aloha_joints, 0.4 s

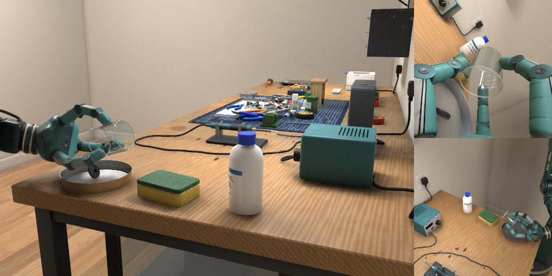R joints -121 13 70 -77 -83 158, 126 380 86, 99 3 11, -3 -87 50, 53, tips 0 -35 152, 31 18 152, -30 17 152. Torso joints 605. Camera 574 -190 270, -38 89 -25, 92 39 0
[-2.107, 0.220, 1.220, -1.347, -1.442, 2.762, 0.36, 0.000, -0.035, 0.152, 0.031, 0.018, 0.152, -0.030, 0.017, 0.152, 0.605]

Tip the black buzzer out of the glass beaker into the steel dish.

[-2.114, 0.244, 1.110, -1.420, -1.454, 2.803, 0.26, 0.000, -0.021, 0.148, 0.016, 0.006, 0.146, -0.016, 0.007, 0.147, 0.605]
